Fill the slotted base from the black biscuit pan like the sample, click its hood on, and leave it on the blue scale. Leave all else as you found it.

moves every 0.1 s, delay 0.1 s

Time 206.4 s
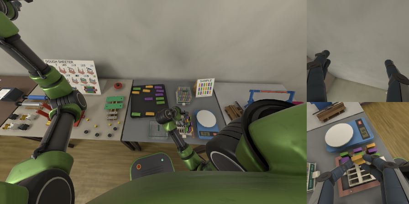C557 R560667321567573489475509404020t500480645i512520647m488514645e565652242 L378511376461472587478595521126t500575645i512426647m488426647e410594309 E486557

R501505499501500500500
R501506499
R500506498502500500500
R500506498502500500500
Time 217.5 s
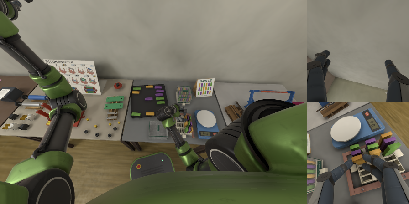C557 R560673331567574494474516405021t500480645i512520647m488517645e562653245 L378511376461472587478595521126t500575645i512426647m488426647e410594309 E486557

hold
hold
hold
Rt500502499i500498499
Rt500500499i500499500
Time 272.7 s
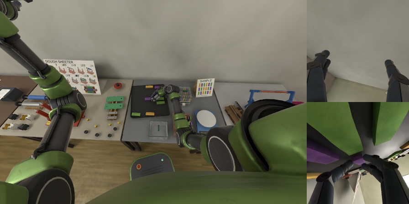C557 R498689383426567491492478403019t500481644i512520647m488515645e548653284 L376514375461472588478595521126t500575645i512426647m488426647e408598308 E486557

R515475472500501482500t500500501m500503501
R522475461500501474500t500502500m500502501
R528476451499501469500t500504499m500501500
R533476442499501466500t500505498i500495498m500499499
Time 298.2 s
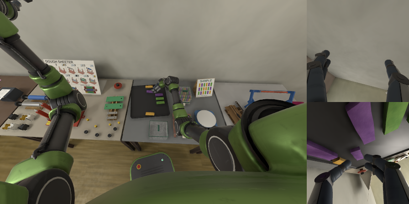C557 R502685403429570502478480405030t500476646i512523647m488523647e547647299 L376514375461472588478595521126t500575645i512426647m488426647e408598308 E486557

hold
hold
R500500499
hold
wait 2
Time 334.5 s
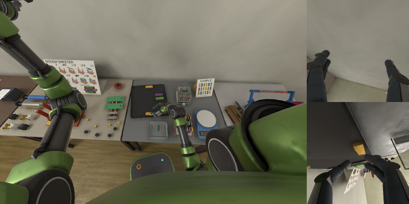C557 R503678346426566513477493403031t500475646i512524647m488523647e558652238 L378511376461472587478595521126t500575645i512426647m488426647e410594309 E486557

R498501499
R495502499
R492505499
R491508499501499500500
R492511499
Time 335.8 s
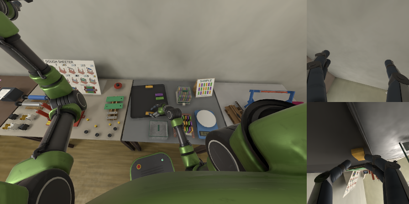C557 R499684348426566512478494403031t500475646i512524647m488523647e559652240 L378511376461472587478595521126t500575645i512426647m488426647e410594309 E486557

R501499508
R502496504
R503492501
R506488498498498500500
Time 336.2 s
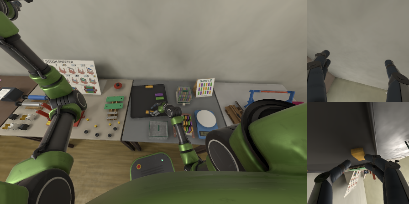C557 R499684351426567512478493403031t500475646i512524647m488523647e558653243 L378511376461472587478595521126t500575645i512426647m488426647e410594309 E486557

R509486497495496500500
R511488498491494500500
R511491499489493500500
R508495500490493500500
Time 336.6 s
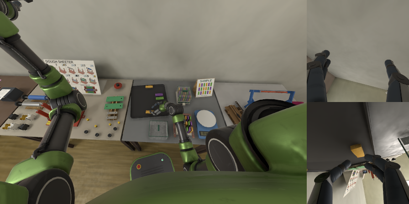C557 R502680350426567507481489402031t500475646i512524647m488523647e557653245 L378511376461472587478595521126t500575645i512426647m488426647e410594309 E486557

R505497500492494500500
hold
hold
R501499499499499500500
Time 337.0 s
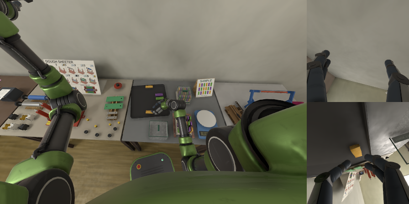C557 R502683348426567495487479403031t500475646i512524647m488523647e552658249 L376514375461472588478595521126t500575645i512426647m488426647e408598308 E486557

hold
hold
hold
R500501499500501500500
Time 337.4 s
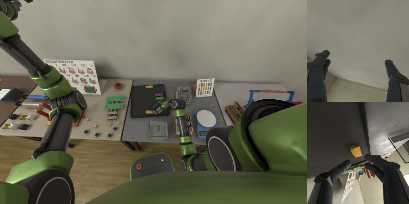C557 R504679350426567494489478403031t500475646i512524647m488523647e555654252 L378511376461472587478595521126t500575645i512426647m488426647e410594309 E486557

R500502499500502500500
R500505498500505500500
R500508498500507500500
R500513497500506500500
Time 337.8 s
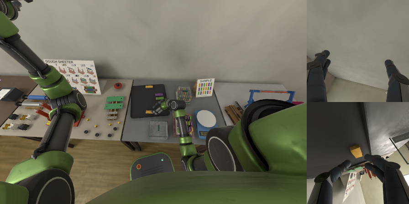C557 R502684348426567497485478404031t500475646i512524647m488523647e552658249 L376514375461472588478595521126t500575645i512426647m488426647e408598308 E486557

R500516498500504501500
R500516498
R500514499t500505500i500495500m500495500
R500510499t500506500i500494500m500494500
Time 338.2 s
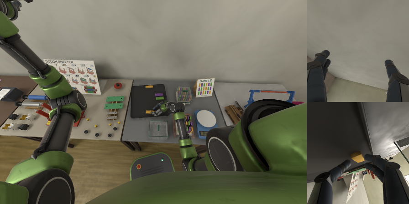C557 R503685350425567499481478404031t500475646i512523647m488523647e556654248 L378511376461472587478595521126t500575645i512426647m488426647e410594309 E486557

R500506499t500506500i500494500
Rt500503499i500497499m500497499
Rt500505498i500495498m500497498
Rt500506497i500493497m500496498
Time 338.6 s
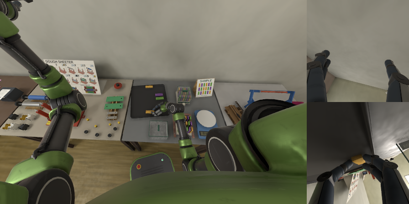C557 R503687350425566500481478404022t500480646i512520647m488517646e556654248 L378511376461472587478595521126t500575645i512426647m488426647e410594309 E486557

Rt500507498i500492498m500496499
Ri500492498
hold
R501499499500500499500
R500495499i500491498
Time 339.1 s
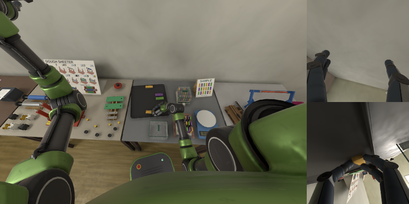C557 R503687350425566500481478404018t500482645i512521647m488513645e556654248 L378511376461472587478595521126t500575645i512426647m488426647e410594309 E486557

R501489498500500496500
R502482498499500490500t500504499i500492498m500501500
R506478496499499483500t500501500i500493498m500503501
R511476494498499475500i500494498
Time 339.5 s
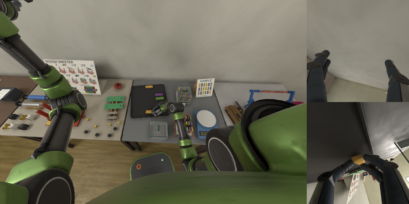C557 R502688348428570500479479404018t500482645i512521647m488513645e553657246 L376514375461472588478595521126t500575645i512426647m488426647e408598308 E486557

R518475491498499470500
R525473488498499466500t500504499i500494498m500500499
R531473485497499464500t500505498i500493498
R537474483497499462500m500498500
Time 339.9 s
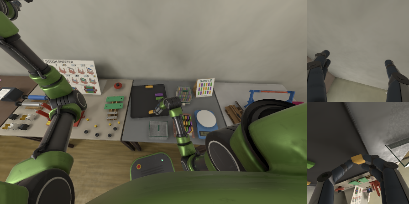C557 R509677347453588497475484404020t500480645i512520647m488515646e555654254 L378511376461472587478595521126t500575645i512426647m488426647e410594309 E486557

R540477481497499462500t500506498i500492498m500498500
R543479480497499461500
R544483480496498461500i500491497
R543485480496498461500
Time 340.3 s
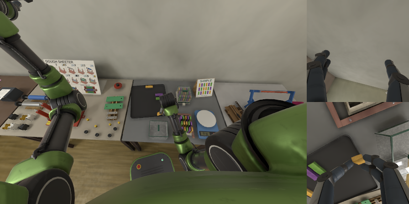C557 R521673339494600495471493405018t500481645i512520647m488513645e551658256 L376514375461472588478595521126t500575645i512426647m488426647e408598308 E486557

R541490482496498462500
R538494484497498463500
R533498487497499466500
R526501489498499470500t500505499i500492498
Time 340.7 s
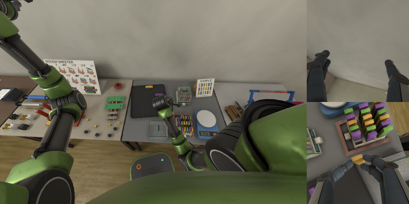C557 R539665335542590492473504404018t500481645i512520647m488513645e554654258 L378511376461472587478595521126t500575645i512426647m488426647e410594309 E486557

R520504492498499476500t500502500i500494499m500502501
R515505495499499483500
R510505497499499489500i500494498
R506503499
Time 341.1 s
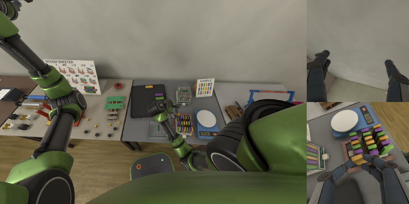C557 R546666333563577490475508404020t500480646i512520647m488514646e555654256 L378511376461472587478595521126t500575645i512426647m488426647e410594309 E486557

R503502499500500497500m500501500
hold
hold
hold
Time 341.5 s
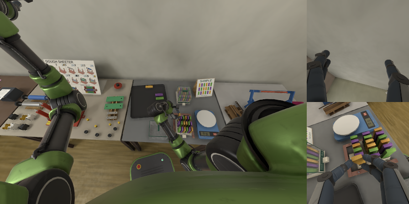C557 R547667333567574490476510403020t500480646i512520647m488515646e555654255 L378511376461472587478595521126t500575645i512426647m488426647e410594309 E486557

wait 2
R501501498
R501503498
R500505498
R500506499
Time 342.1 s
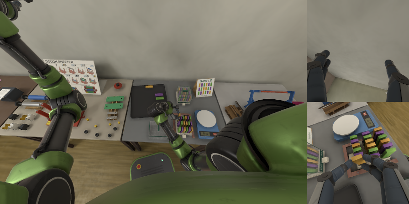C557 R547668332567573490476510403020t500480646i512520647m488515646e556654255 L378511376461472587478595521126t500575645i512426647m488426647e410594309 E486557

R500506499501501501500
R501506498502500500500
R501506497503500500500
R501506497503500500500
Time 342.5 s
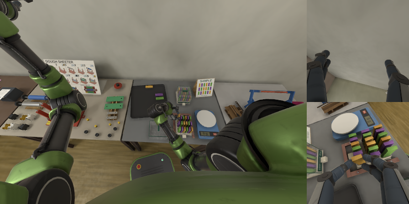C557 R547670332567574491475511404020t500480646i512520647m488515646e556654254 L378511376461472587478595521126t500575645i512426647m488426647e410594309 E486557

R500505497504500500500
R500506497504500500500
R501506497504500500500
R501506497
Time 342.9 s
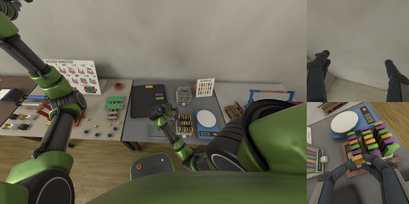C557 R547672331567574494475515404020t500480646i512520647m488515646e558654252 L378511376461472587478595521126t500575645i512426647m488426647e410594309 E486557

R501505498502500500500
R500504498
hold
hold
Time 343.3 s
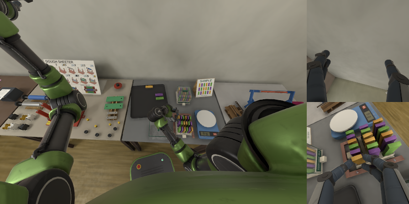C557 R547674331567574496475517405020t500480646i512520647m488515646e559654251 L378511376461472587478595521126t500575645i512426647m488426647e410594309 E486557

hold
Rt500502499i500496499
Rt500501500i500499500
Rt500499500i500501500m500501500
Rt500498500i500502500m500503500
Rt500497500i500503500m500504500
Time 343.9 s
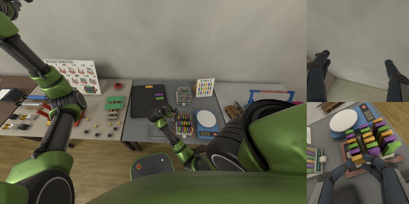C557 R547674331567574496475517405022t500479646i512521647m488515646e559654251 L378511376461472587478595521126t500575645i512426647m488426647e410594309 E486557

Rt500496500i500504500m500504500
Ri500502500m500505500
hold
hold
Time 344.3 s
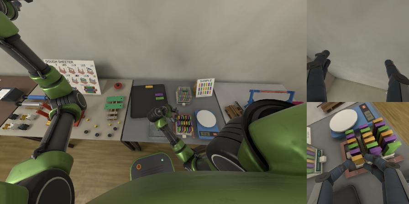C557 R547674331567574496475517405029t500476646i512524647m488520646e559654251 L378511376461472587478595521126t500575645i512426647m488426647e410594309 E486557

R499497500
R496495500m500501501
R492490500
R489486500
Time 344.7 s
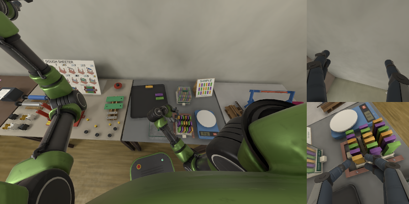C557 R547673331567574496475517405031t500475646i512524647m488523646e559654251 L378511376461472587478595521126t500575645i512426647m488426647e410594309 E486557

R488485500
R490487499
R493492499
R497495499
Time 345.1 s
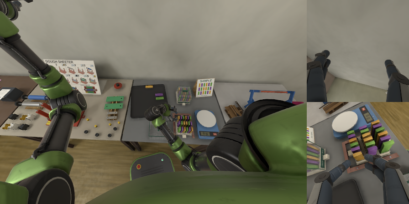C557 R543669331567574496475517405032t500475646i512524647m488523647e556654255 L378511376461472587478595521126t500575645i512426647m488426647e410594309 E486557

hold
hold
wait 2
R500497499 L501496499
R500493499e499493501 L501492499e500493500
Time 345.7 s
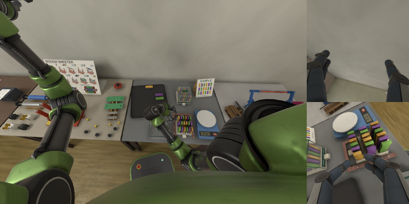C557 R542668331567574496475517405032t500475646i512524647m488523647e556654255 L378511376461472587478595521126t500575645i512426647m488426647e410594309 E486557

R500487500e499486501 L501486499e500487500
R501481499e500479500 L501480498e501481499
R501475499e499475501 L501475498e500476500
R501470499e499474501 L501469498e500471501
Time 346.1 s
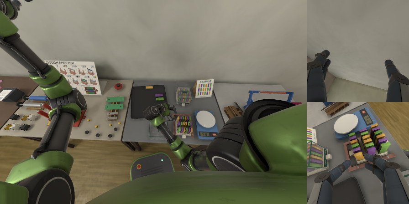C557 R538670333567574497477517404032t500475646i512524647m488523647e553656257 L373513375459472587478595521126t500575645i512426647m488426647e407596309 E486557

R501467499e498473502 L501467499e500469502
R501468499e498473502 L501467499e500469502
R501470499e499473502 L501470499e500471501
R501472499e499473501 L501471498e500472500
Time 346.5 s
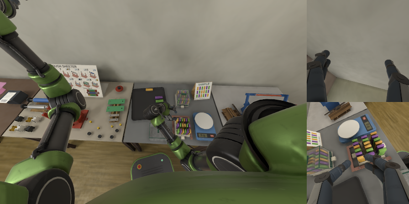C557 R540669330567574495475517405032t500475646i512524647m488523647e553656254 L376512376461472588478595521126t500575645i512426647m488426647e407595309 E486557

R501472499e499473501 L501472498e500473500
R501473499e499473501 L501472498e501474500
R500473499e499473501 L502472499e501473500
R500474499e499473501 L502473499e501474500
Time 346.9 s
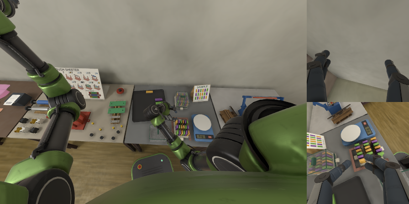C557 R541668330567574495475517405032t500475646i512524647m488523647e554657254 L377511375461472588478595521126t500575645i512426647m488426647e408595309 E486557

R500473499e499473501 L502472499e501473500
R501473499e499473501 L501473499e500474500
R501472499e499473501 L501472498e500473500
R501474499e499473501 L501473498e500475500
